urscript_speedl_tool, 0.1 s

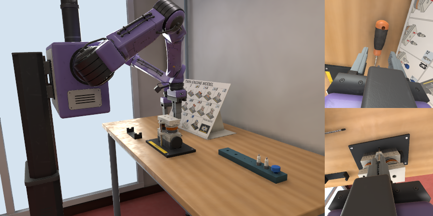R 57 275 1196, 1 100 0, 43 0 -90, 8. L 32 346 1447, -1 100 0, 92 0 40, 52. Base. Camera 416, -1 19 98, 100 4 0

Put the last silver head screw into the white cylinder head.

speedl(in_tool([0.000, 0.000, 0.000, 0.00, 0.00, 0.00]), a=5) # right
rq_move(207) # right
speedl(in_tool([-0.005, -0.007, 0.011, 0.00, 0.00, 0.00]), a=5) # left
rq_move(115) # left
set_base([0.000, 0.000, 0.00])
